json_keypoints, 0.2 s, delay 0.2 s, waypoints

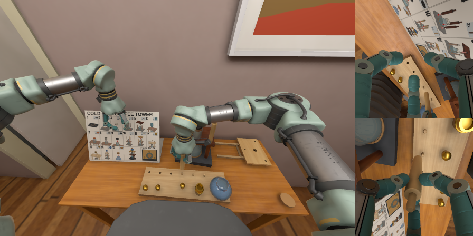R 423 -7 178, 11 0 -99, -87 49 -9, 16, tips 0 -16 146, 14 8 146, -13 8 146. L 518 289 268, 0 0 -100, 100 2 0, 36, tips 0 26 147, 23 -13 147, -23 -13 147. Base. Camera 113 5 645, 78 3 -62, 4 -100 0
{"right": {"points": [409.9, -7.1, 297.6, 438.5, -15.4, 180.0, 407.6, 2.1, 176.6], "thumb": [0.0, -15.6, 145.7], "index": [14.2, 8.0, 145.7], "middle": [-13.3, 7.9, 145.8]}, "left": {"points": [517.6, 289.8, 388.1, 545.9, 289.7, 268.2, 490.1, 288.8, 268.0], "thumb": [0.0, 25.5, 146.9], "index": [22.6, -12.7, 146.8], "middle": [-22.7, -13.1, 146.8]}, "base": [0.0, 0.0, 0.000]}

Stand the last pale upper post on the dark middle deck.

{"right": {"points": [501.4, -2.5, 417.7, 522.0, -8.0, 299.2, 504.0, 2.3, 297.4], "thumb": [0.0, 4.8, 134.5], "index": [-10.8, -6.6, 128.4], "middle": [11.2, -6.8, 127.7]}, "left": {"points": [517.7, 289.5, 388.0, 545.8, 289.5, 268.1, 490.4, 288.6, 267.9], "index": [22.2, -12.3, 145.9], "middle": [-22.3, -12.7, 145.9]}, "base": [0.5, -0.1, 0.000]}
